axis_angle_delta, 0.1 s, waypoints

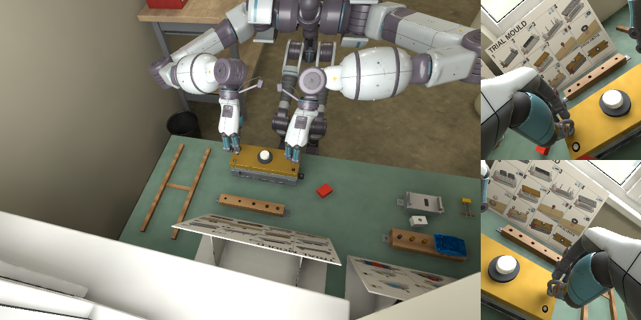R 695 -172 148, 5 2 -100, 100 0 5, 4, tips 22 46 152, 33 71 155, 8 71 154. L 694 37 140, 3 1 -100, -100 4 -3, 3, tips 21 -46 153, 33 -70 155, 9 -70 155. Base. Camera 1256 88 925, -52 -24 -82, -26 96 -11

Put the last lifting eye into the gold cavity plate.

right position: -0.1 0.0 -0.7; rotation: -0.60 0.79 0.11 0.4; gripper: 0.0; thumb: 0.0 0.8 -0.2; index: -0.1 -0.5 -0.1; middle: 0.0 -0.4 -0.2
left position: -0.2 -0.1 -0.1; rotation: 0.09 0.94 -0.32 0.2; gripper: 0.0; thumb: 0.1 -0.9 -0.3; index: -0.1 0.8 -0.3; middle: 0.0 0.5 -0.2
base: 0.0 0.0 0.0
